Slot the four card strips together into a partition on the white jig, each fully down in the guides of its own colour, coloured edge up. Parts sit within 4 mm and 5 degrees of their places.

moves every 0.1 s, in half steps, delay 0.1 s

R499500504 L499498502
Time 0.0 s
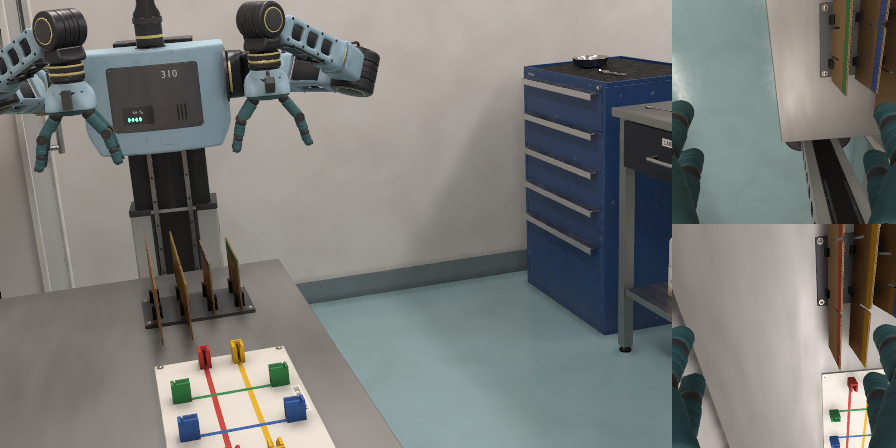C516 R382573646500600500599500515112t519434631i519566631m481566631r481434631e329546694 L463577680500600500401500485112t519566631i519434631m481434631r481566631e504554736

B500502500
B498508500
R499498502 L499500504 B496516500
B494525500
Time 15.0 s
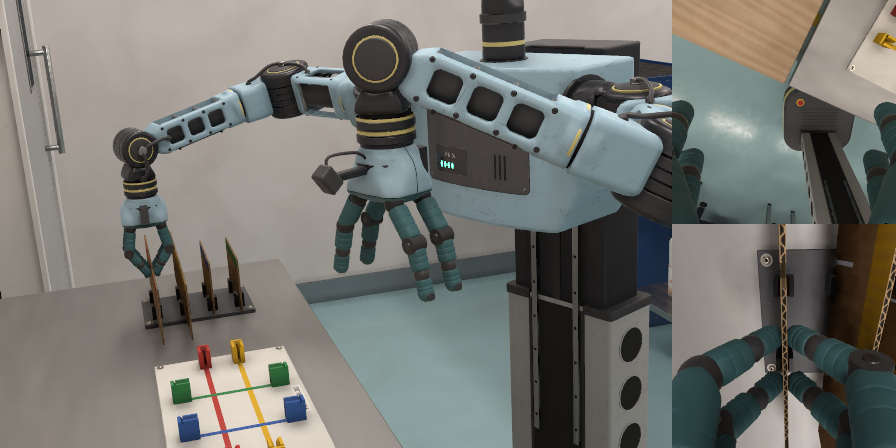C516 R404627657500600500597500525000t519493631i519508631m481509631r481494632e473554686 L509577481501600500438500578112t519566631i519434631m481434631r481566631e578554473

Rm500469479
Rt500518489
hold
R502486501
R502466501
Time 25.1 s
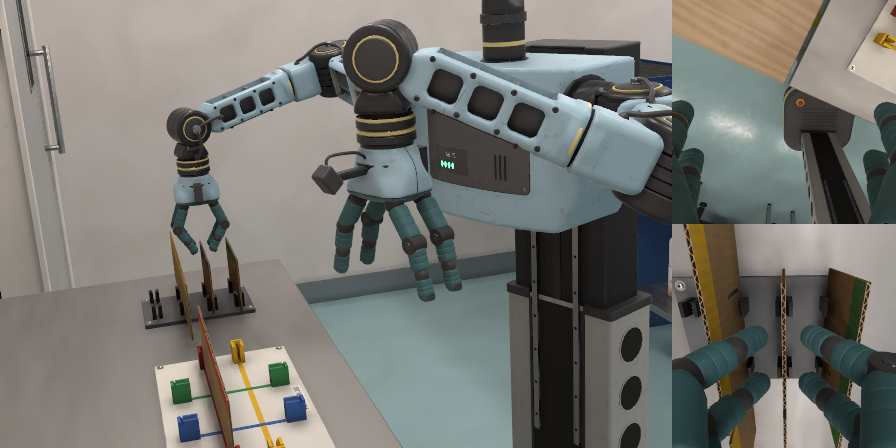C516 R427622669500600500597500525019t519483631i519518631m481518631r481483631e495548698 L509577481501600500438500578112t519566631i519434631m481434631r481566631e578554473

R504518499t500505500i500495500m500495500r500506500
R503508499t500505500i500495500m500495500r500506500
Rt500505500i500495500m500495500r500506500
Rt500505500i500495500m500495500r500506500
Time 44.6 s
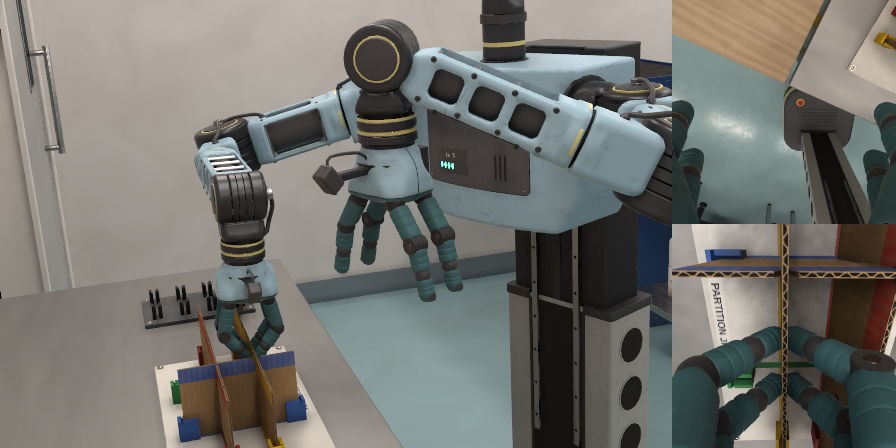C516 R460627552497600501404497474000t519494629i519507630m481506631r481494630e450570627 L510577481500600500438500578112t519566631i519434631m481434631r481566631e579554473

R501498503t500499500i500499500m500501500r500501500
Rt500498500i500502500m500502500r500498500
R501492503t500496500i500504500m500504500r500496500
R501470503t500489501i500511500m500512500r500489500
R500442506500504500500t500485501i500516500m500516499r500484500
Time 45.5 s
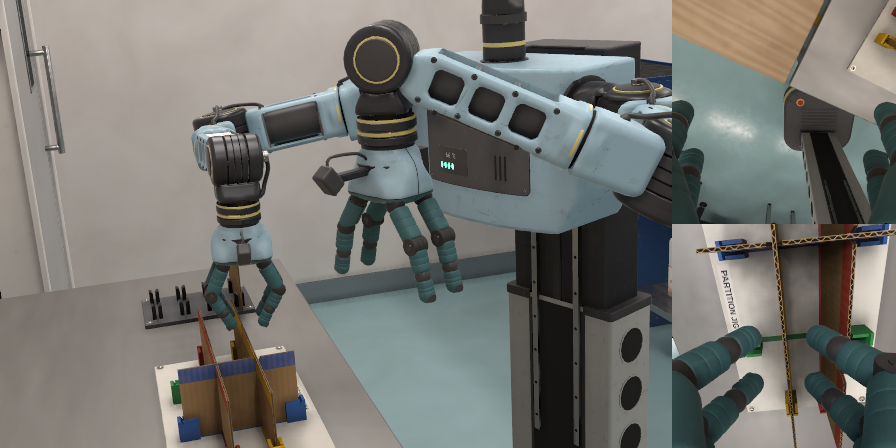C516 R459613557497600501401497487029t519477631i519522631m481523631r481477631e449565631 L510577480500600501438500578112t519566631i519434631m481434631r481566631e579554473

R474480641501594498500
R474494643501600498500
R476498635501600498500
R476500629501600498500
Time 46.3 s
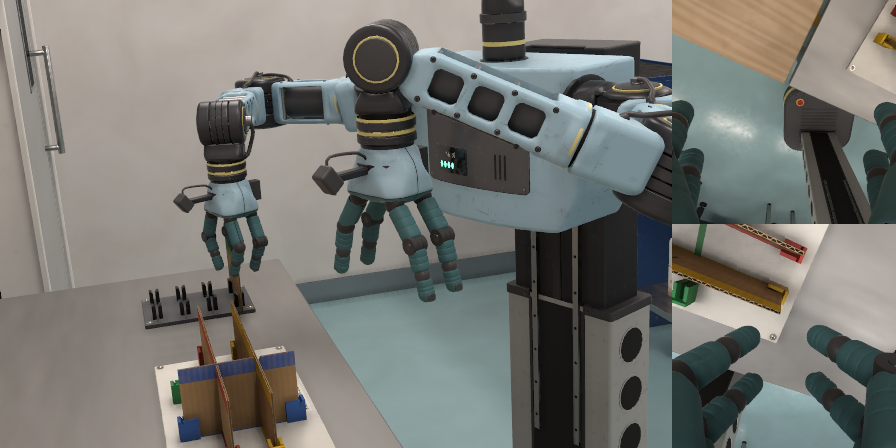C516 R451609600500600501445499584029t519477631i519523631m481523631r481477631e461558673 L510577481500600501438500578112t519566631i519434631m481434631r481566631e579554473

R480500616501600498500
R480500616503600499500e587472573
R480500616502598501500e589476561
R480500618502598501500e593480556
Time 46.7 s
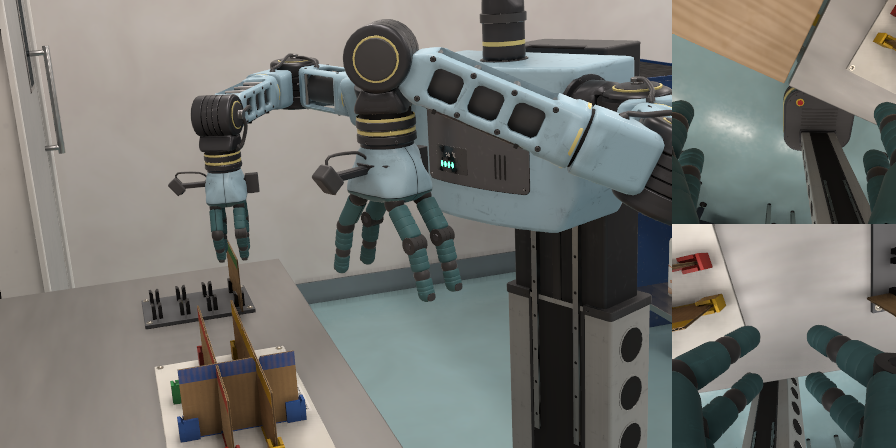C516 R448609620501600500501500600029t519477631i519523631m481523631r481477631e476552689 L510577481501600500438500578112t519566631i519434631m481434631r481566631e579554473

R479500620502598501500
R480500624500600500500
R478500630500598500500
R476504635501598503500
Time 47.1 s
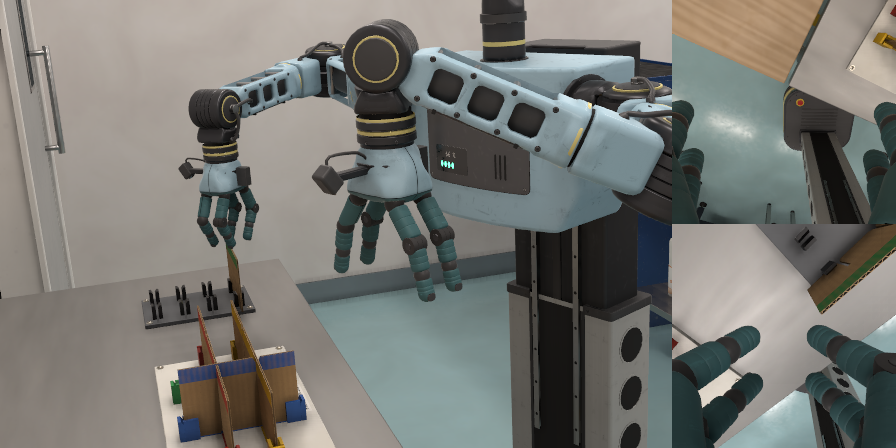C516 R445609640501600500556500583029t519477631i519523631m481523631r481477631e493548697 L510577481501600500438500578112t519566631i519434631m481434631r481566631e579554473

R475512639502594501500e570488517
R475522637502588501500e556490510
R480530618502572501500e536496506
R485532590504552501500e520496503
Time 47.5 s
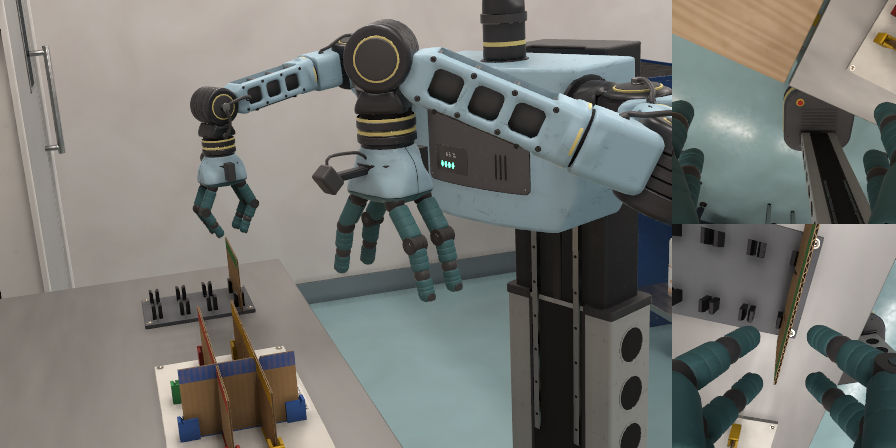C516 R440612663501600499591500542029t519477631i519523631m481523631r481477631e506545700 L510577481500600500438500578112t519566631i519434631m481434631r481566631e578554473

R493524552504530501500e509502503
R498512525e502500501
hold
hold
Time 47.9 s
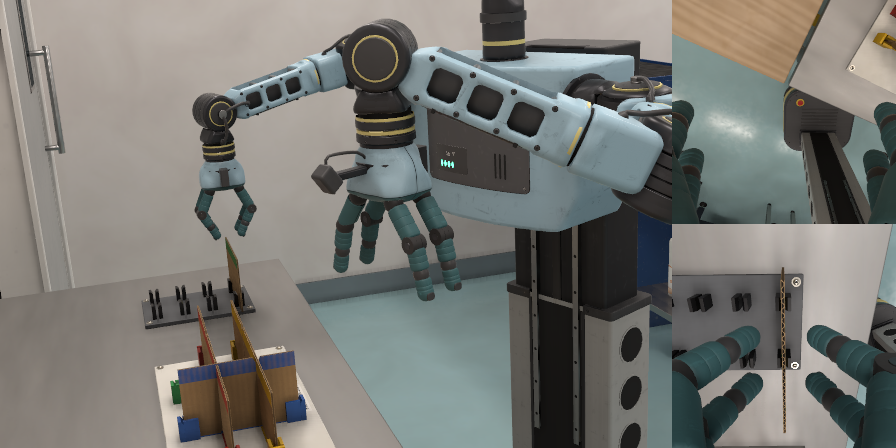C516 R439616673501600500597499525029t519477631i519523631m481523631r481477631e509545701 L509577481501600500438500578112t519566631i519434631m481434631r481566631e578554473

hold
hold
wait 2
R503498497
hold
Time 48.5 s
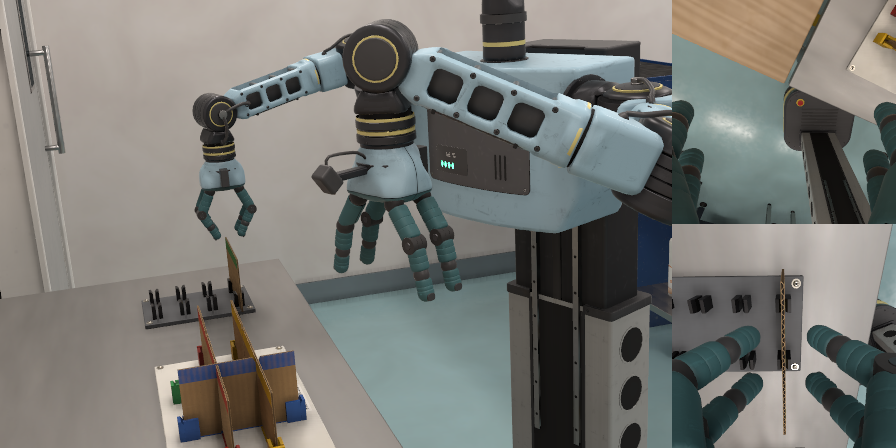C516 R439616673500600500597500525029t519477631i519523631m481523631r481477631e509545700 L509577481501600500438500578112t519566631i519434631m481434631r481566631e578554473

hold
hold
hold
R504514499t500505500i500495500m500495500r500504500
R503530499497500501500
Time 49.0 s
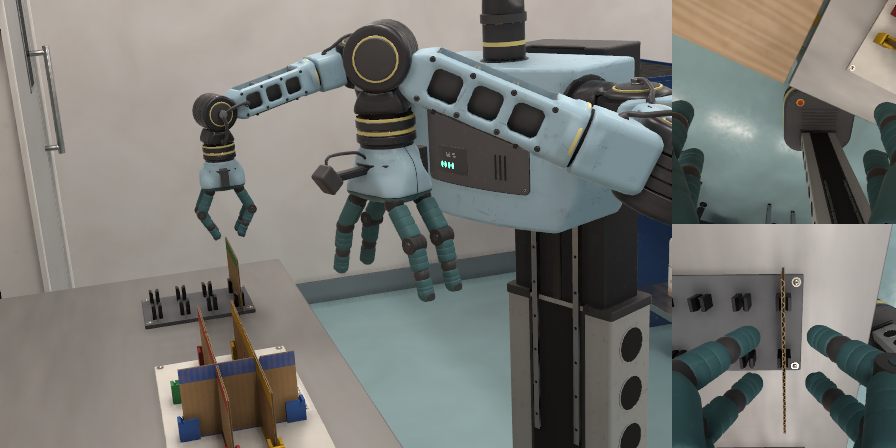C516 R439616672500600500597500525029t519477631i519523631m481523631r481477631e508545700 L509577481501600500438500578112t519566631i519434631m481434631r481566631e578554473

R503544499t500505500i500495500m500495500r500504500
R502548501t500505500i500495500m500495500r500504500
R502544501t500505500i500495500m500495500r500504500
R504534499t500505500i500495500m500495500r500504500
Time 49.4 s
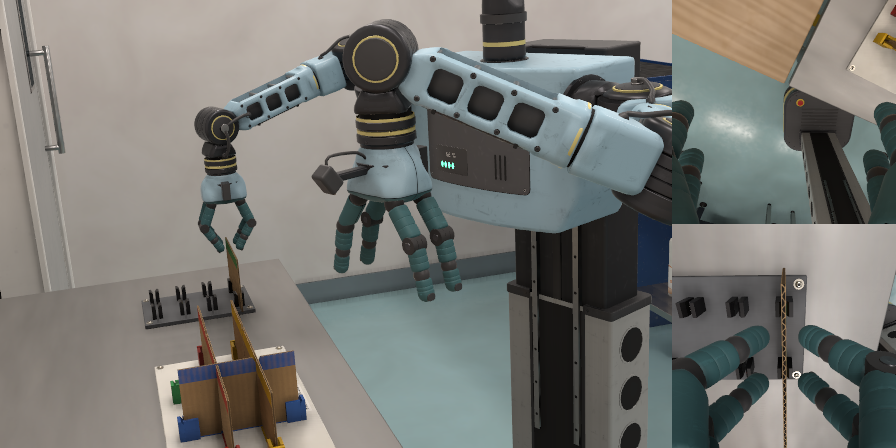C516 R439623672500600499597500525016t519484631i519516631m481517631r481482631e507545700 L509577481501600500438500578112t519566631i519434631m481434631r481566631e578554473

R504520499t500505500i500495500m500495500r500504500
Rt500505500i500495500m500495500r500504500
Rt500505500i500495500m500495500r500504500
R502498501t500505500i500495500m500495500r500504500
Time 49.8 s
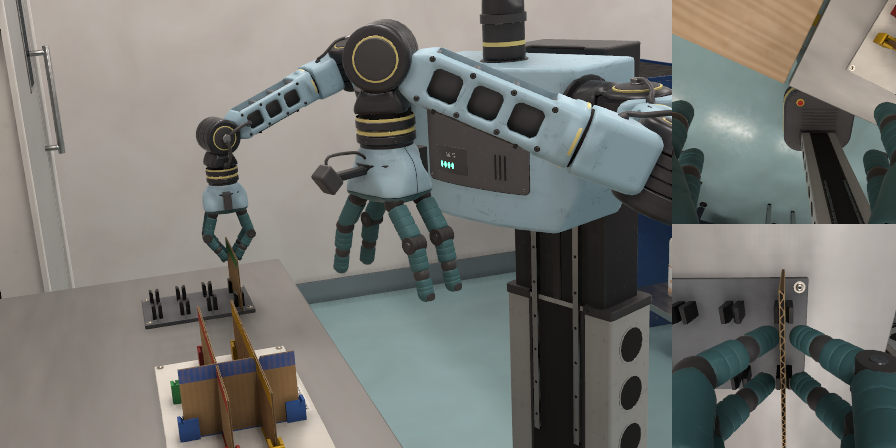C516 R439627672500600499597500525004t519490631i519511631m481511631r481486631e506546700 L509577481501600500438500578112t519566631i519434631m481434631r481566631e578554473

Rt500505500i500495500m500495500r500504500
Rt500499500i500499500m500495500r500504500
Rt500502499i500498499m500498499r500501500
Rt500510495i500486493m500487493r500511495
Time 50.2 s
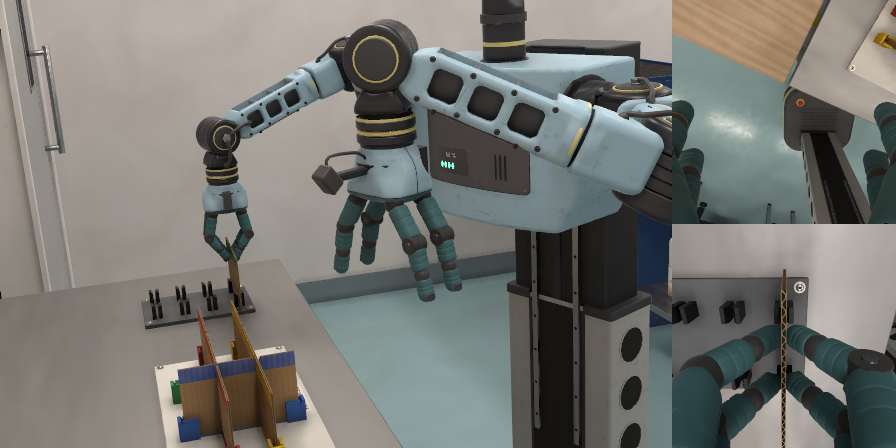C516 R439627672500600499597500525001t519491632i519509632m481508632r481490631e506545700 L510577481501600500438500578112t519566631i519434631m481434631r481566631e578554473

Rt500519490i500475485m500476485r500522487
Rt500523487i500469479m500469479r500529481
Rm500470480r500527482
Rm500471480r500526483
R503488499
R503468499e509504503
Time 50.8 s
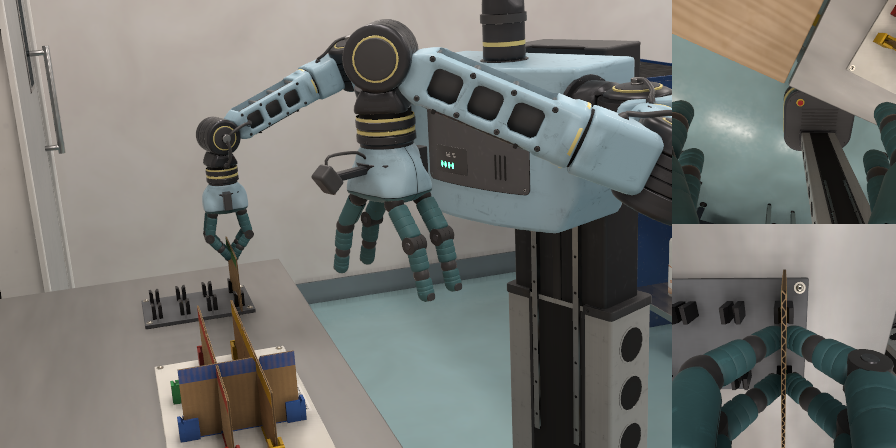C516 R439627672500600499597500525000t519494631i519506631m481506631r481493629e506545700 L509577481501600500438500578112t519566631i519434631m481434631r481566631e578554473

R503434499e520502504
R502398501
R504370495500498500500
R505354485500496500500
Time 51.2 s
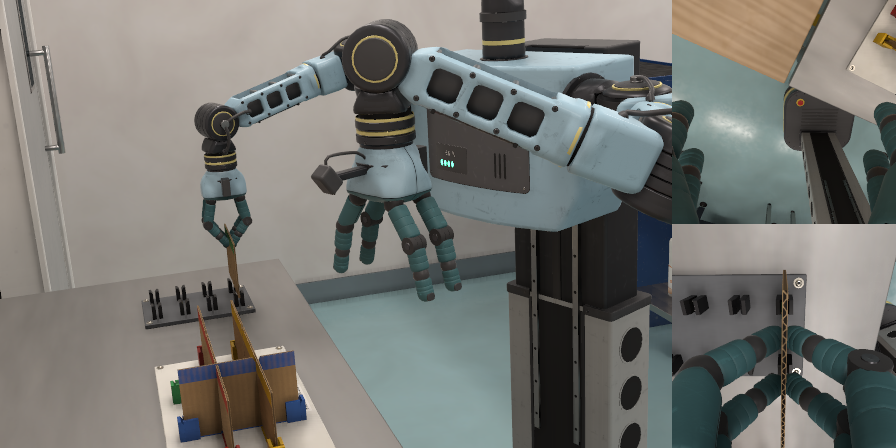C516 R439618672500600499597501525000t519494631i519507631m481506630r481493629e509545701 L509577481501600500438500578112t519566631i519434631m481434631r481566631e579554473

R507372448501484498500e482496496
R509414398501466498500e450504492
R510458356501448498500e418514486
R511484333501436498500
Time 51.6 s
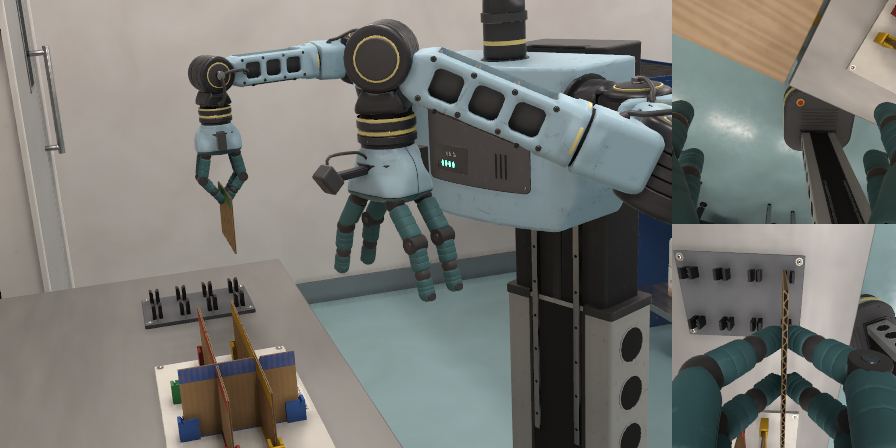C516 R439597665499600500595501533000t519494631i519507631m481506630r481493629e508544700 L510577481501600500438500578112t519566631i519434631m481434631r481566631e578554473

R514496325501428496500
R516500324501422498500
R516500324499418497500
R516500324499416497500
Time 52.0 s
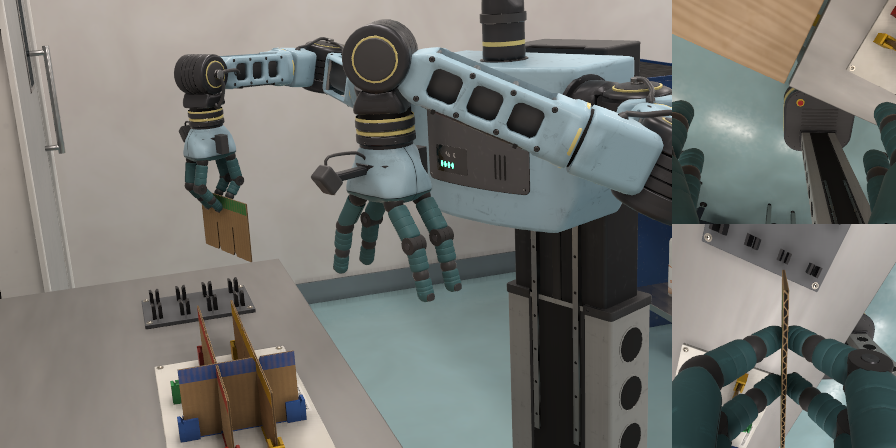C516 R440595633501600502571498571000t519494631i519507631m481506630r481493629e482549692 L509577481501600500438500578112t519566631i519434631m481434631r481566631e578554473

R514500324499414497500
R515500322501414498500
R515500322500418500500e389546347
R515500322500420500500
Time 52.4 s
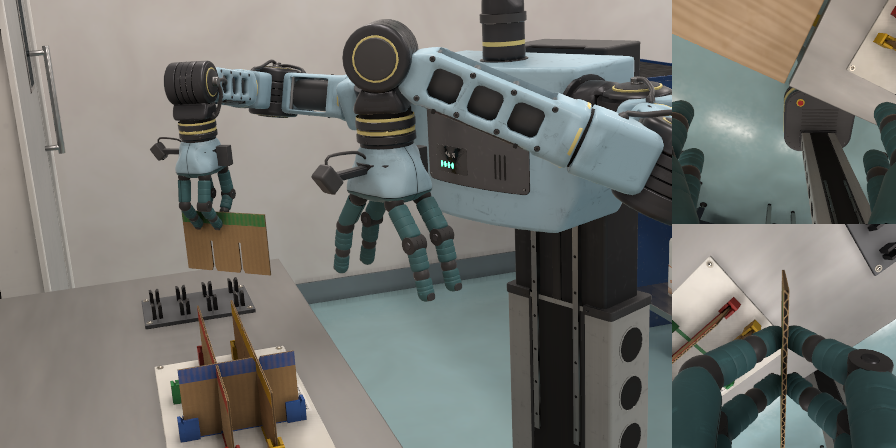C516 R441595608502600503535497594000t519494631i519507631m481506630r481493629e464556677 L509577481501600500438500578112t519566631i519434631m481434631r481566631e578554473

R516500326499426502500
R516504330499434502500e452502341
R514512355497448501500e471482366
R511524390497462501500e485478405
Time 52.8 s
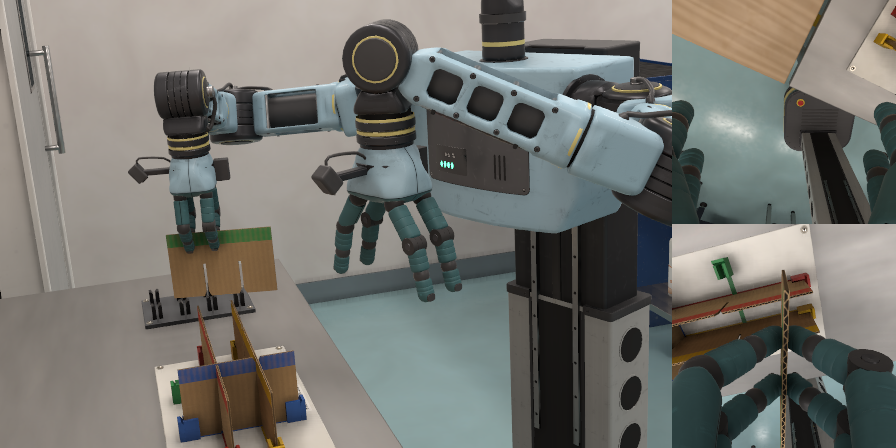C516 R442595578501600504492496600000t519494631i519507631m481506630r481493629e450560650 L509577481501600500438500578112t519566631i519434631m481434631r481566631e579554473

R508526431497476501500e495494439
Re498498468
R504508489
hold
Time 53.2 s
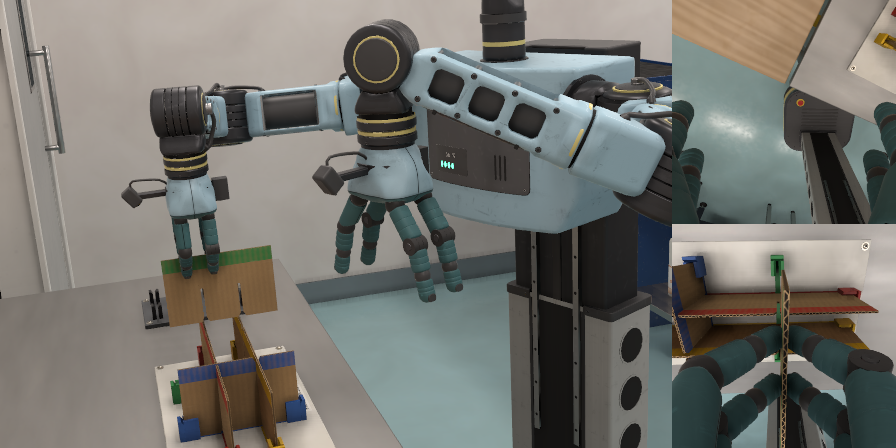C516 R444599563500600504475496597000t519494631i519507631m481506630r481493629e448558636 L510577480500600500438500578112t519566631i519434631m481434631r481566631e579554473

hold
hold
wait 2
R501500503
R501500504
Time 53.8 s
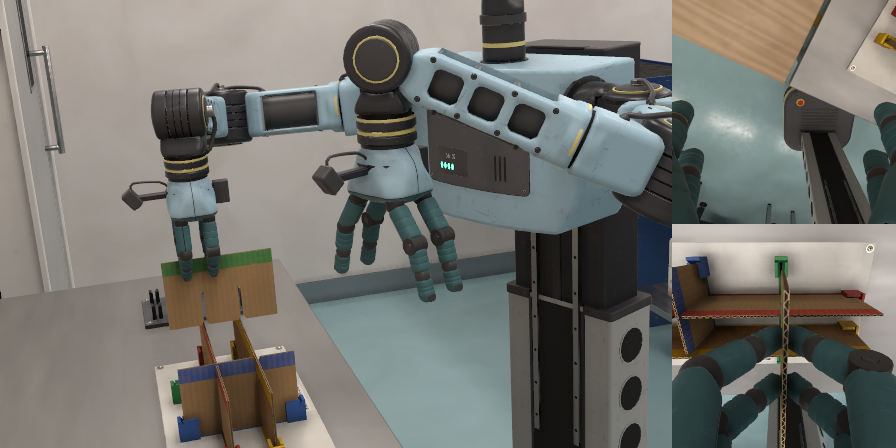C516 R444599563500600503474497597000t519494631i519507631m481506630r481493629e448558636 L510577481500600500438500578112t519566631i519434631m481434631r481566631e579554473

hold
hold
hold
R501506503499498502500
R502516501497496501500
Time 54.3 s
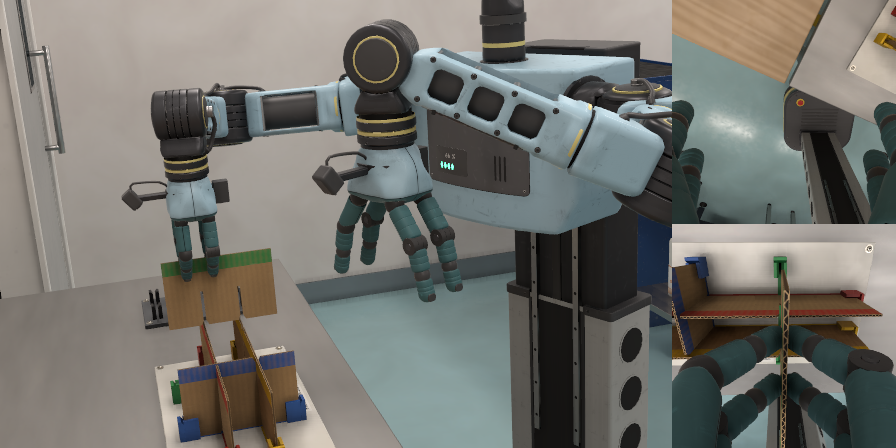C516 R443599563500600503474497597000t519494631i519507631m481506630r481493629e448558637 L510577481500600500438500578112t519566631i519434631m481434631r481566631e579554473

R502528501
R502538501
R501544503
R501548503
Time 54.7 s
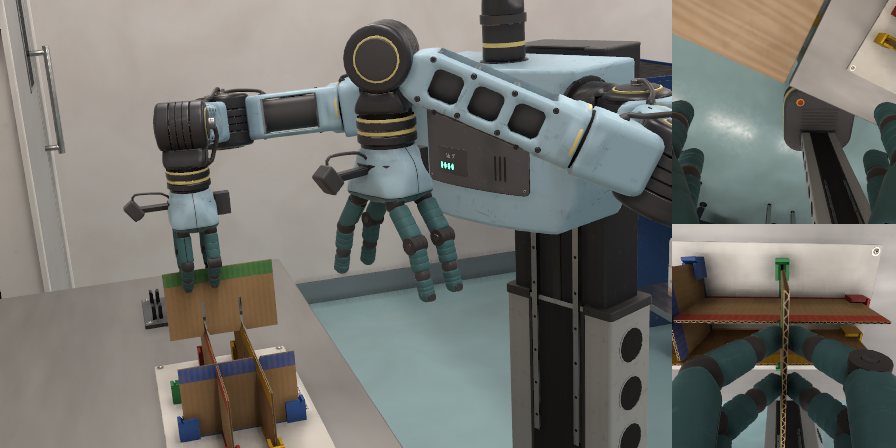C516 R443604563499600503473497596000t519494631i519507631m481506630r481493629e448559637 L510577481500600500438500578112t519566631i519434631m481434631r481566631e579554473

R503552503
R504552501
R502550501
R502546501
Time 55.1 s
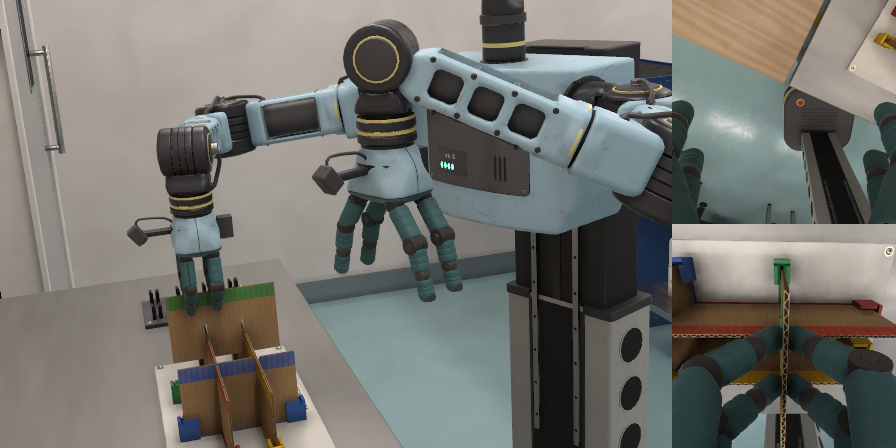C516 R443614563499600503473497596000t519494631i519507631m481506630r481493629e449563638 L510577481500600500438500578112t519566631i519434631m481434631r481566631e579554473

R501544503
R501542503
R501540503499500502500
R502538501
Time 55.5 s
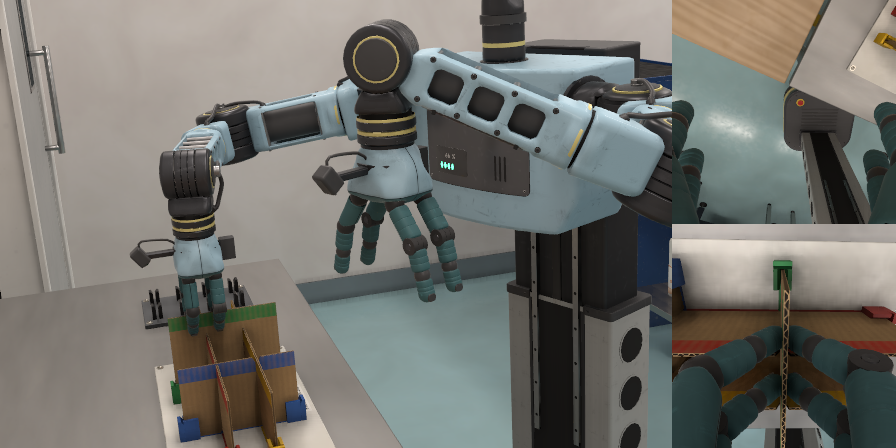C516 R443621563499600503473497596000t519494631i519507631m481506630r481493629e449565638 L510577481500600500438500578112t519566631i519434631m481434631r481566631e579554473

R502534501
R501530503
R501520503
hold
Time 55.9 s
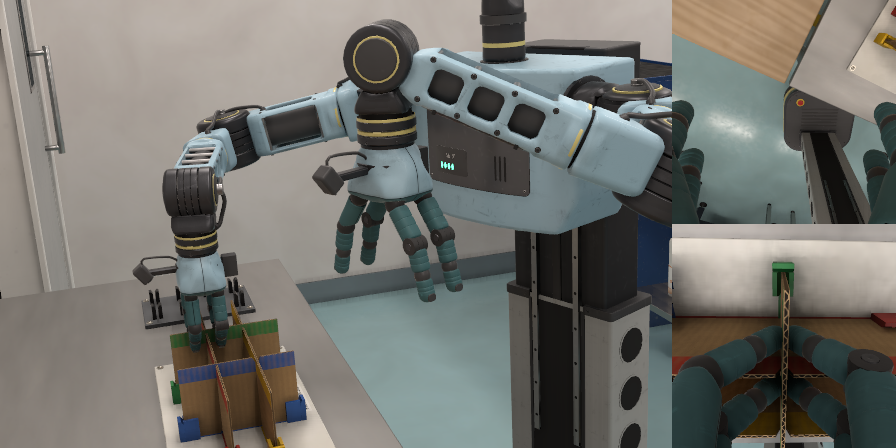C516 R443627563499600503472497596000t519494631i519507631m481506630r481493629e449568638 L510577481500600500438500578112t519566631i519434631m481434631r481566631e579554473

Rt500521487i500469479r500525484
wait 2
R502500501t500511495i500483491m500484492r500514493
R502498501t500500501i500499500m500500501r500499500
Rt500498500i500502500m500502500r500498500
R501492503t500496500i500504500m500504500r500496500
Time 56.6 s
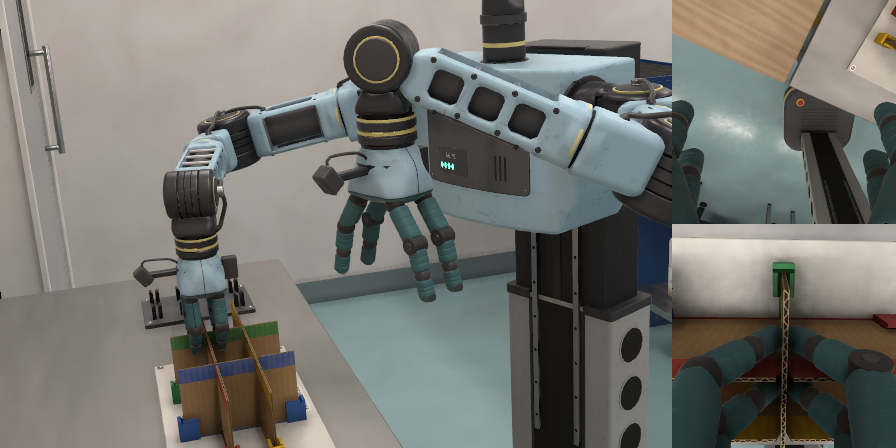C516 R443627563499600502472497596000t519493631i519508631m481507631r481491630e449568638 L510577481500600500438500578112t519566631i519434631m481434631r481566631e579554473

R501472503t500489499i500510499m500511499r500490500
R501442503t500476499i500524499m500525499r500475500
R506404502t500476500i500527500m500528500r500473501
R515374505t500481500m500521500r500481501
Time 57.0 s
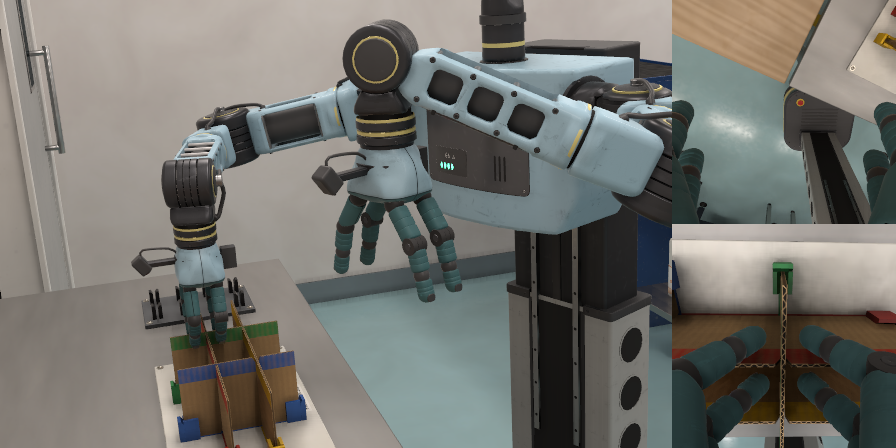C516 R443621563499600502473498596031t519476631i519523631m481522631r481476630e449567639 L510577481501600500438500578112t519566631i519434631m481434631r481566631e579554473

R537360510i500511500
R557366519i500504500m500504500
R563392521r500498500
R557422519e498462499
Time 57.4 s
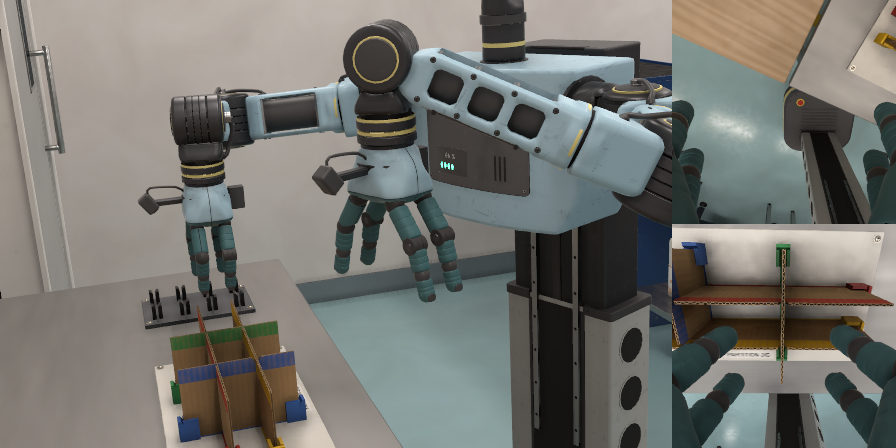C516 R449599565498600502473498596059t519462631i519538631m481538631r481463631e448560639 L510577481501600500438500578112t519566631i519434631m481434631r481566631e579554473

R538456513e497472497
hold
R507494504
hold
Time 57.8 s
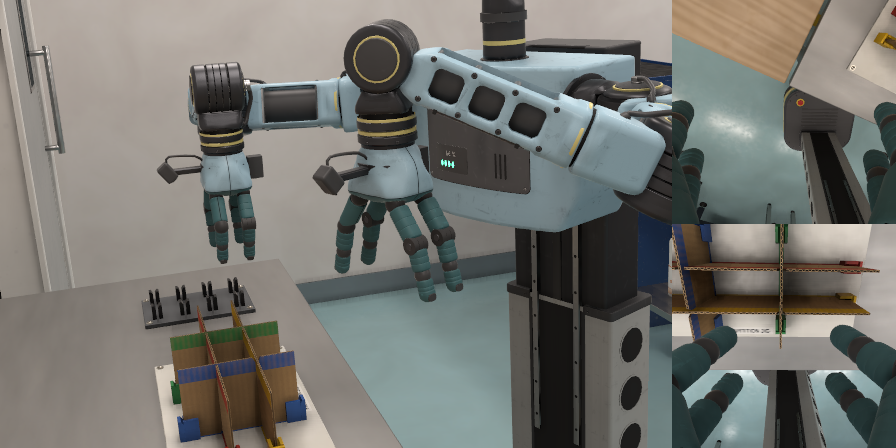C516 R455592566498600502473497596059t519462631i519538631m481538631r481462631e448555639 L510577481501600500438500578112t519566631i519434631m481434631r481566631e579554473

hold
hold
hold
hold
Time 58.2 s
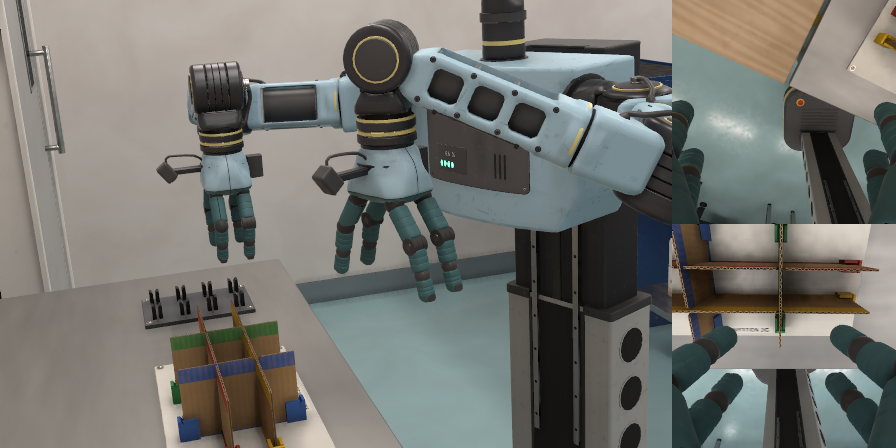C516 R455592567499600502473497596059t519462631i519538631m481538631r481462631e448555639 L510577481500600500438500578112t519566631i519434631m481434631r481566631e579554473

hold
hold
hold
hold
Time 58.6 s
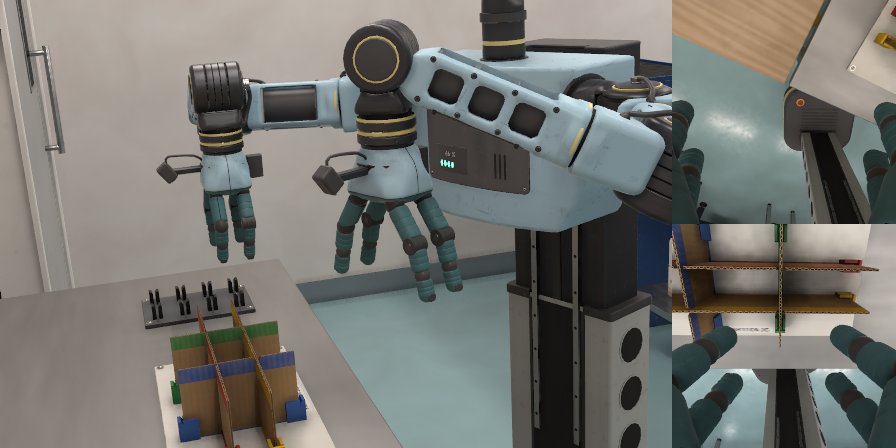C516 R455592566499600502473497596059t519462631i519538631m481538631r481462631e448555639 L510577481500600500438500578112t519566631i519434631m481434631r481566631e579554473

done
